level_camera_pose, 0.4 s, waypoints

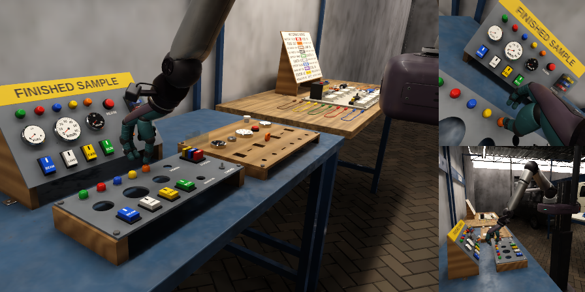R -170 286 726, 0 100 0, -82 0 58, 25, tips 15 27 125, 24 67 125, 6 67 125, -10 41 65, -21 39 59. Base. Camera 335, 1 33 94, 100 -4 0
R458572432500600500418500558025t500500500i500500500m500500500r500500500l500500500 B500500500

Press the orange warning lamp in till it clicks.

R458575431r500499501
